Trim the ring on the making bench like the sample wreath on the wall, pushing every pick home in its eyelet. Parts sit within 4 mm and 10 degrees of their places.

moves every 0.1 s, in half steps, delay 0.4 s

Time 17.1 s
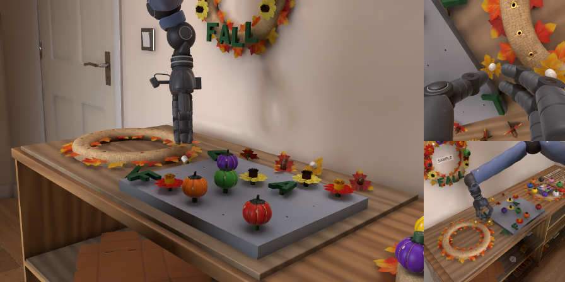C514 R482570541504596473489527596018t500479676i515519678m485519678e485435466

R489530487496492506500
R493538484
R495538486
R498528490
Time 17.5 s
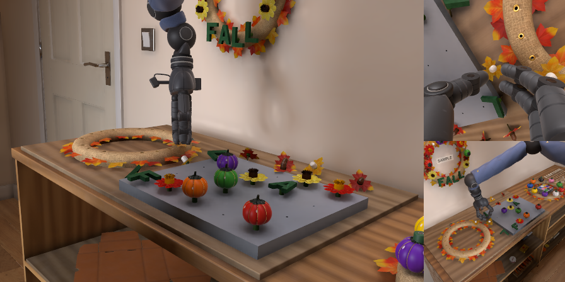C514 R480570541502596472486528595018t500479676i515519678m485519678e485436466

R498518494
hold
Ri500502501
hold
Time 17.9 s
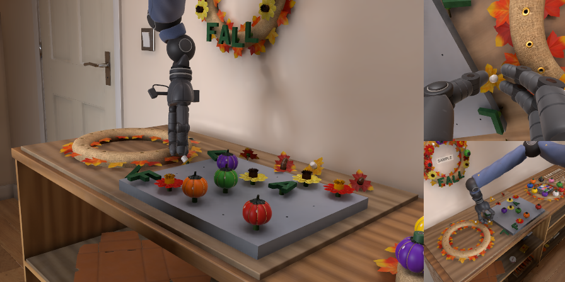C514 R479578538500595470482529594018t500479676i515519678m485519678e486441466

R498500498i500503502
Rt500503501i500499502m500495500
Rt500504500i500498501
Rt500505500i500497501m500494500
Rt500501499i500500501m500499499
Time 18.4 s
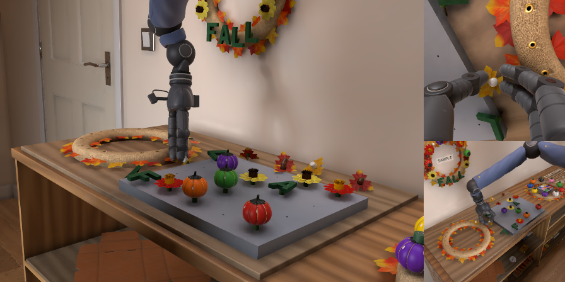C514 R479580537500596470482529594017t500479676i515518677m485519678e487442466

Rt500504499i500498500m500497499
Rt500505498i500497499m500496498
hold
Rt500503499
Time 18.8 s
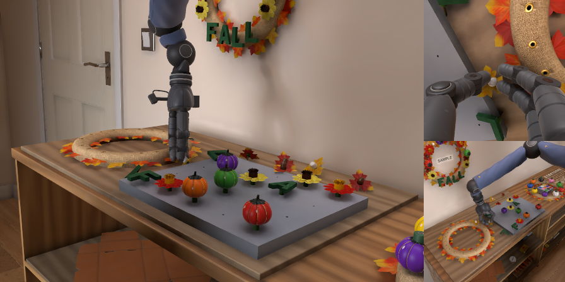C514 R479581537500596470482529594009t500483676i515515678m485515678e487442466

Rm500496499
R496488500
R496476498502500500500
R490460496506502504500
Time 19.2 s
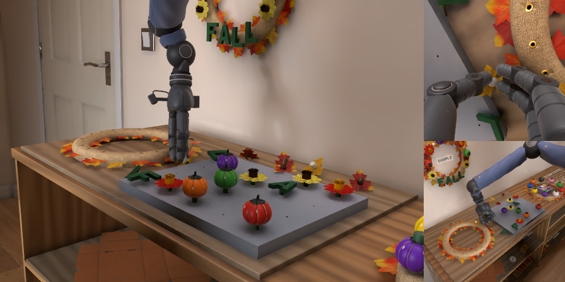C514 R479581537500596470482529594005t500485676i515512677m485514678e487443466

R484448497510506509500e534472466
R473434515519512519500e550470450
R464428540527516527500m500496499e563490439
R461436572534520536500e567520437
